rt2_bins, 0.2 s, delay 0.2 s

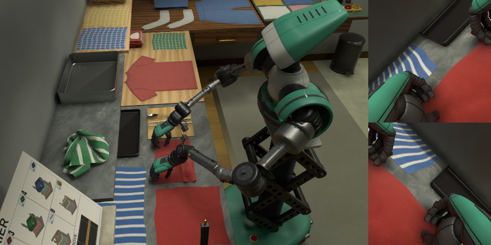R 557 -109 15, 4 0 -100, 98 19 4, 17, tips 15 32 123, 21 63 125, 4 65 125, -13 62 122, -28 64 109. L 565 85 15, 3 -1 -100, -97 22 -3, 24, tips 15 -27 124, 21 -66 125, 4 -66 125, -12 -66 122, -28 -68 109. Base. Camera 544 1078 1210, -6 -75 -66, -100 8 0

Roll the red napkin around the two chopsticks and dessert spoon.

0 128 128 130 128 128 128 245 128 128 128 128 128 128 128 128 128 128 127 128 128 127 128 128 128 130 128 128 128 239 129 120 126 128 133 127 128 131 128 128 129 128 128 129 128 128 128 128
